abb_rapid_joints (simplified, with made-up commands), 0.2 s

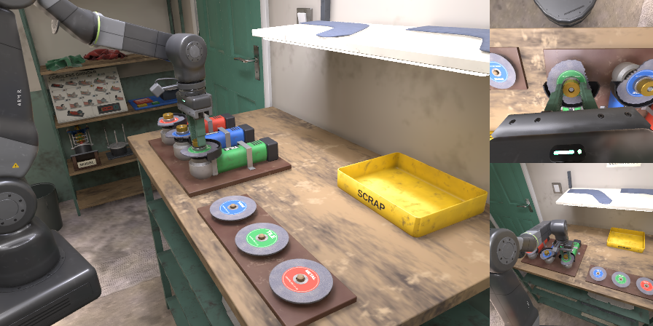R joints 7 24 86 0 71 7, 500 -118 123, 0 0 -100, 24 97 0, 31. Torso joints 360. Base. Camera -53 -884 474, 62 67 -42, 71 -70 -7
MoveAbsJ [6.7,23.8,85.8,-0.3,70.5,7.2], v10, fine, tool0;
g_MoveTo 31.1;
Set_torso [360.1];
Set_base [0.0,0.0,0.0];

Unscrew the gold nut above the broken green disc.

MoveAbsJ [6.7,23.8,85.7,-0.3,70.5,-20.7], v10, fine, tool0;
g_MoveTo 1.4;
Set_base [0.0,-0.1,0.0];
